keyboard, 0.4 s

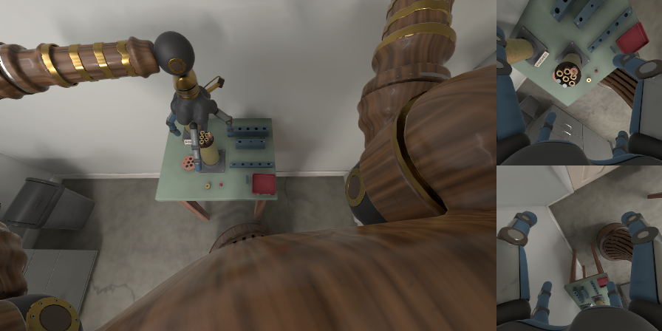R 667 403 284, 0 100 0, -93 0 -37, 195, tips 0 -110 179, 109 0 179, 0 109 179, -109 0 179. L -158 542 385, 0 100 0, 100 0 2, 164, tips 0 93 179, 146 0 157, 0 -91 179, -146 0 157. Base. Camera 830, 0 91 43, 100 0 0

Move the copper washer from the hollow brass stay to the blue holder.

L> d2 f1 w6 x29 thumb 0 -10 0 middle 0 14 0
